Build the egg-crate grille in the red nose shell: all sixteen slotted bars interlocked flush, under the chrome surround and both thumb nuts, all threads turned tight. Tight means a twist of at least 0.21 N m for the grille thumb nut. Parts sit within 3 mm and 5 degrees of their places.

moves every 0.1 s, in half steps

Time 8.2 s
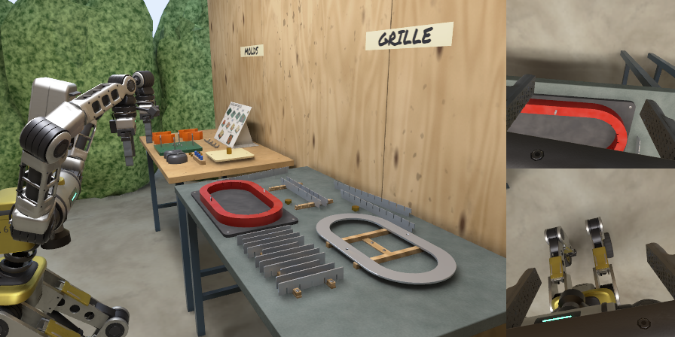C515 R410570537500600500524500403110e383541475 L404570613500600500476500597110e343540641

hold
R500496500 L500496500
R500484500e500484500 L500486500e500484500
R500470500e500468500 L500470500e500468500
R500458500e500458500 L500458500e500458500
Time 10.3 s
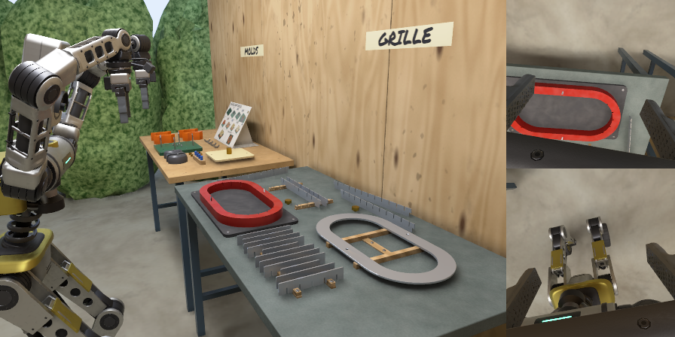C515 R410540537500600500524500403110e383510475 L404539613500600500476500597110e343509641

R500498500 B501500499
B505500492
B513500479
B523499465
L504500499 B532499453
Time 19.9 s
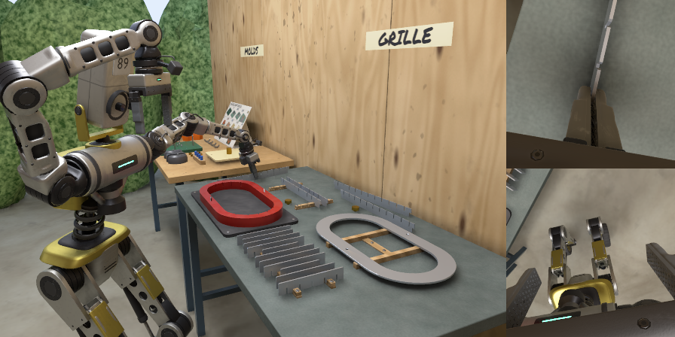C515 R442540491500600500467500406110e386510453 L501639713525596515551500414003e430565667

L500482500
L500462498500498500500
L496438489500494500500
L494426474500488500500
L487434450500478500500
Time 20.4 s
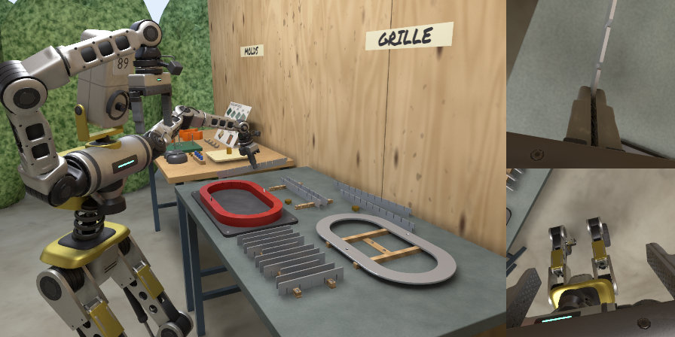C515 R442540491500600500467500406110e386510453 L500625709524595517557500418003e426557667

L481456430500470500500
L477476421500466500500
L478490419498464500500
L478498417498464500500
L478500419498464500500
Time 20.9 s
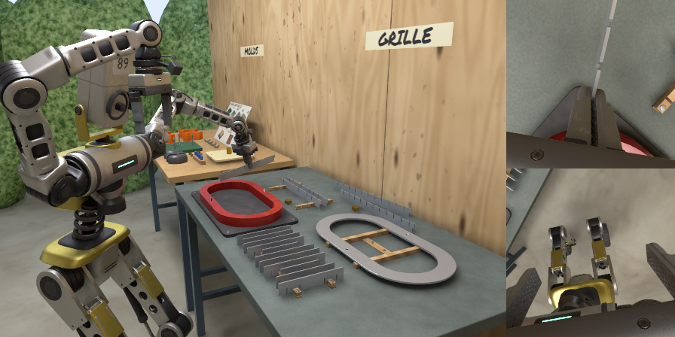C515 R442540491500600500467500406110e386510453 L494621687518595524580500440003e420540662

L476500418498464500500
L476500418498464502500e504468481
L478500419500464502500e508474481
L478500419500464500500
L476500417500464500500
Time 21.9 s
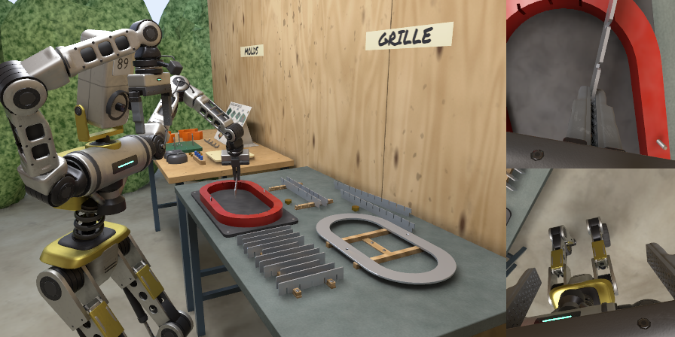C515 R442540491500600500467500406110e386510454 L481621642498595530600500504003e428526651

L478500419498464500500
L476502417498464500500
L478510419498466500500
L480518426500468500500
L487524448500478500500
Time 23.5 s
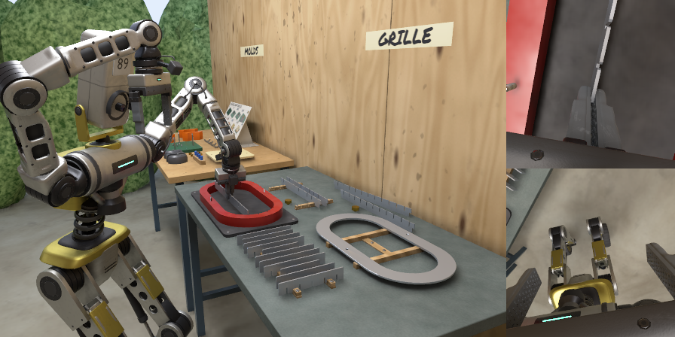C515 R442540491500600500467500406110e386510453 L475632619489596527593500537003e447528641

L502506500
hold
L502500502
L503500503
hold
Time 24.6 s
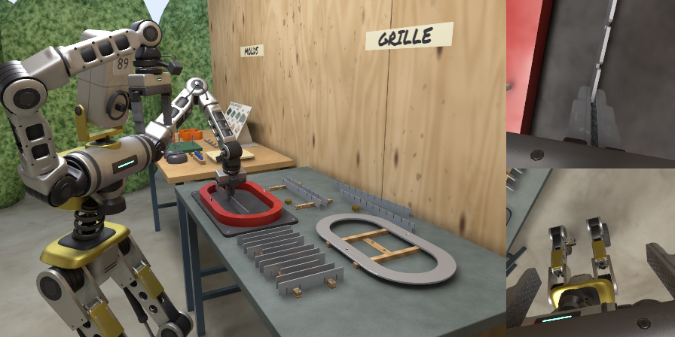C515 R442540491500600500467500406110e386510453 L475633619489596527593500537003e448529641

hold
hold
L500506500
L500512500
L500514500
L500512500
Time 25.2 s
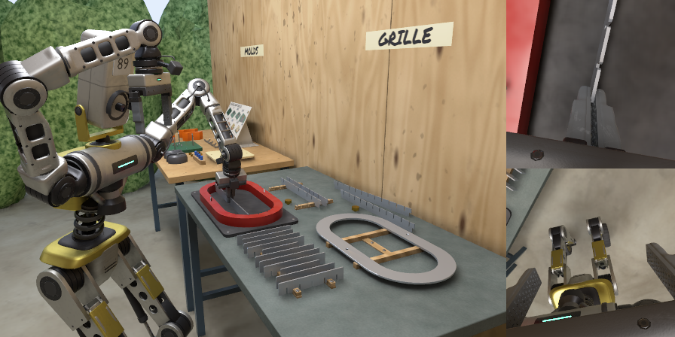C515 R442540491500600500467500406110e386510453 L475636619489596527593500537003e449530641

L500508500
hold
hold
L500504500500500500518
hold
hold
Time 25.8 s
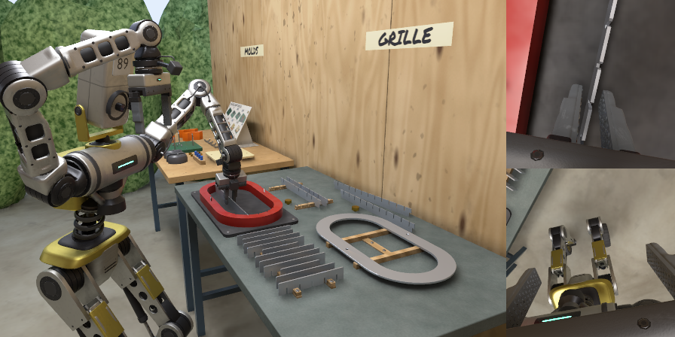C515 R442540491500600500467500406110e386510453 L475637619489596527593500537021e450530641

hold
L500498500
L500488498
L503474495
L504456493
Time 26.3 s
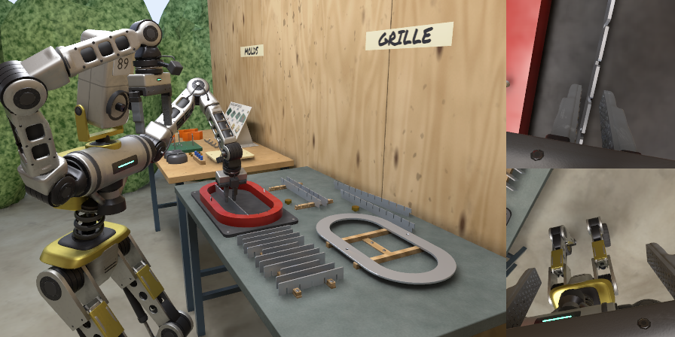C515 R442540491500600500467500406110e386510453 L476633618489596527593500537021e449529641

L502442492
L501436496
L500440500
L500456500
L500472500
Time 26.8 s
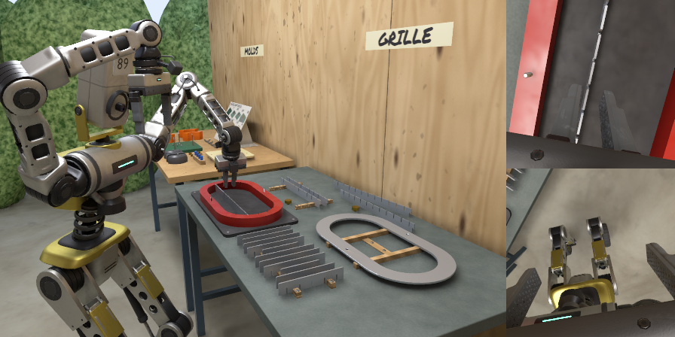C515 R442540491500600500467500406110e386510453 L476618618489596527593500537021e439523642

L500486500
hold
hold
hold
B501500497
B506500488
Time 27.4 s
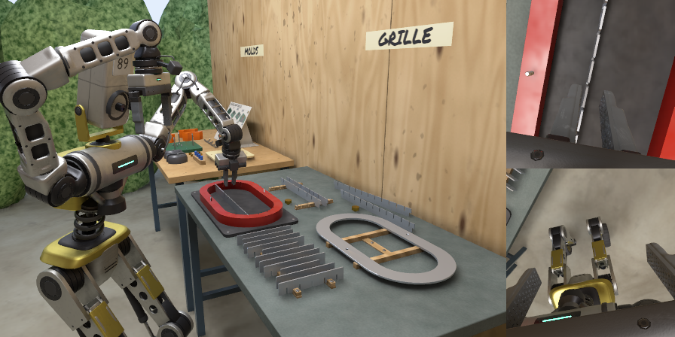C515 R442540490500600500467500406110e386510453 L476617617489596527593500537021e439523642

B513500474
B520499461
L503500497 B526499449
B531498440
R500500498 L502500498 B535498433
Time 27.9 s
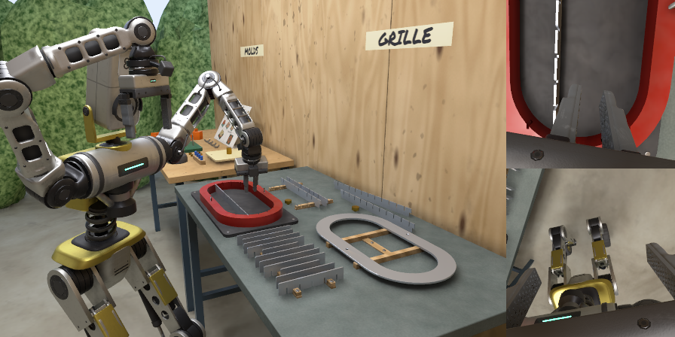C515 R443540474500600500450500413110e381510449 L500617592494596529598500520021e464523626

B537498428
R498500498 B537498426
R498500500 B537497427
B535497431
B532498437
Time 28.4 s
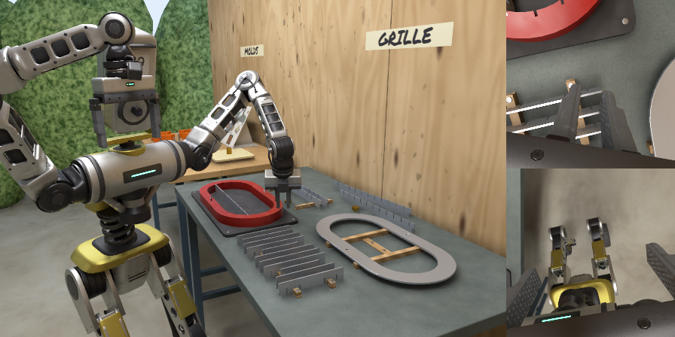C515 R438540450500600500429500430110e372510443 L525617549502595530600500492021e500523591

B528499445
B523499455
B517499467
R500500502 B510500480
L499500504 B503500494
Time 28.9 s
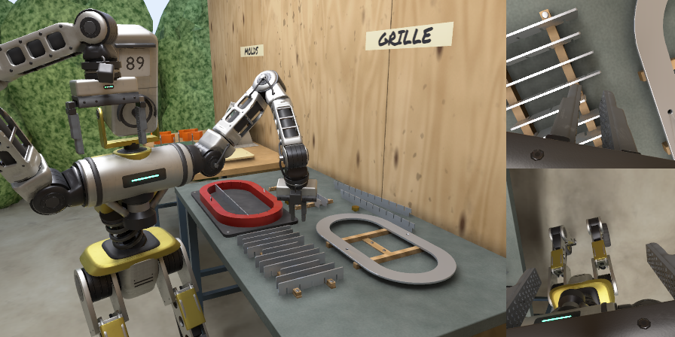C515 R434540439500600500420500440110e366510440 L533617526506595529598500479021e515523567

B501500508
B503500520
R502500498 B507500532
R504500499 L502500500 B510500543
L500500502 B512501552
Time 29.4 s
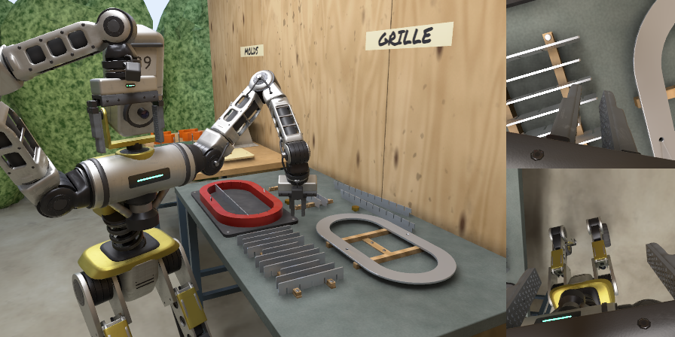C515 R445540440500600500427500431110e376510434 L534617537503596529600500490021e512523575

B513501560
R502500500 L500502502 B514501568
B515501573
L500500502 B516501575
B516501576
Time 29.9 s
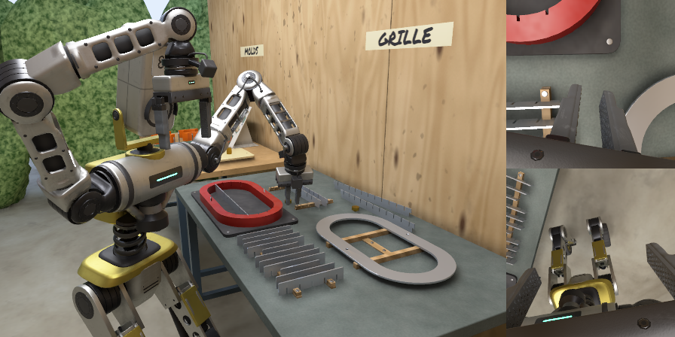C515 R472540446500600500448500414110e405510422 L531617563495596529599500517021e501523593

B516501576
B515501573
B514501567
B512501560
B511501552
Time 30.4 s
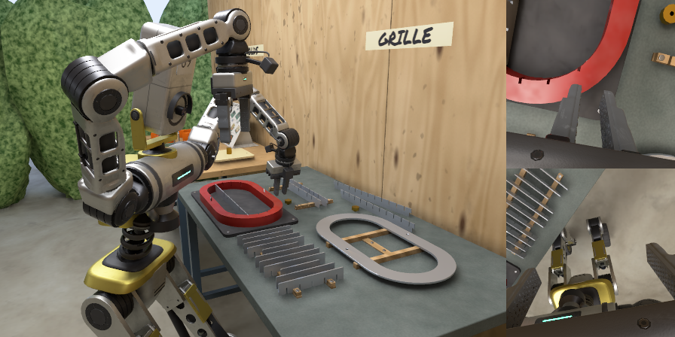C515 R495540458500600500472500404110e438510418 L522617587488596527591500542021e485523608

B509500543
L502500498 B506500532
B504500519
R498500500 B502500508
R498500498
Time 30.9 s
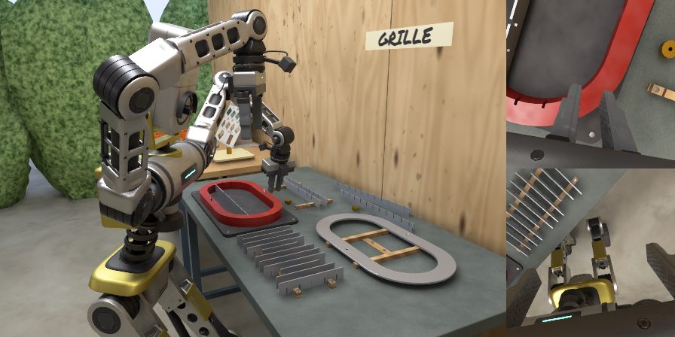C515 R502540463500600500480500402110e450510419 L518617594486596526587500549021e478523613

R498500498
hold
hold
hold
L500500498
hold
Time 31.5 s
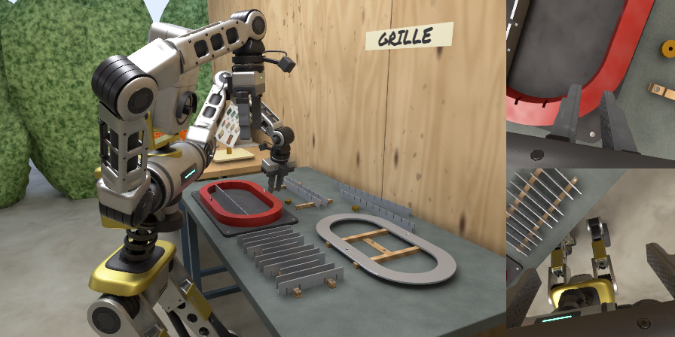C515 R501540463500600500480500402110e450510419 L518617593486596526587500549021e478523613

hold
hold
L500486500
L500474500
L500470500
L500474500
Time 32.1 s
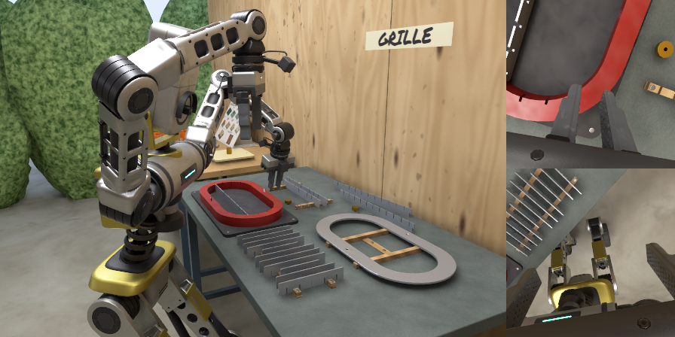C515 R501540463500600500480500402110e450510419 L518613593486596526587500549021e475521612

L500486500
hold
hold
hold
L500498500
L503498505498498498500
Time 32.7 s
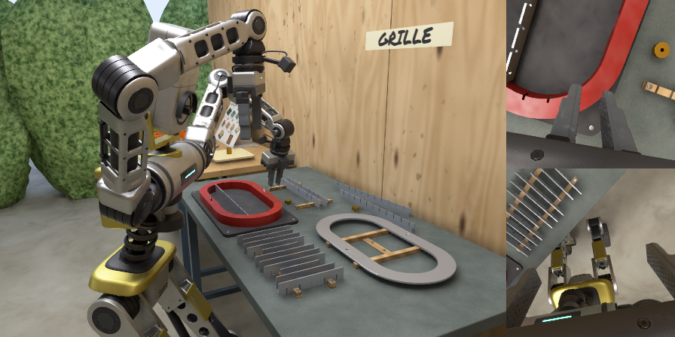C515 R501540463500600500480500402110e450510419 L518611593486596526587500549021e474521612

L510496509495494495500
L515494514491492494500
L518492519490490491500e480520526
L521492523488488489500e474524531
L527494527484486488500e472530533
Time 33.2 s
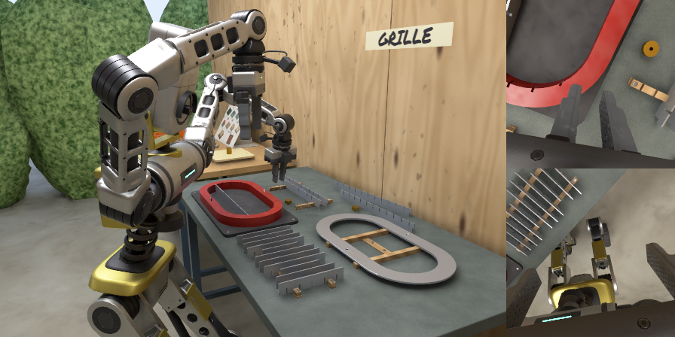C515 R501540463500600500480500402110e450510419 L523609598492598515582498557021e469525618

L532496530481488485500e472536535
L539498534479490483500e471544538
L545500537478492479500e475552539
L551506536477496476500e478562540
L555512537477498476500e483568539
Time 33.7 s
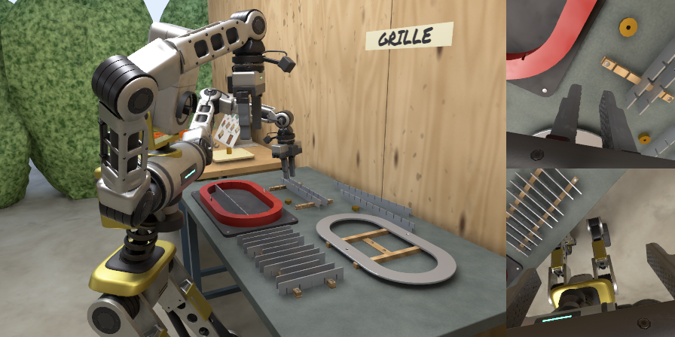C515 R501540463500600500480500402110e450510419 L535609608510599494577496564021e462538628

L557518536477500476500e492574535
L561522528477502476500e497578530
L565528521479504475500e511580523
L571530514481506475500e521580517
L575532505485510476500e535578510
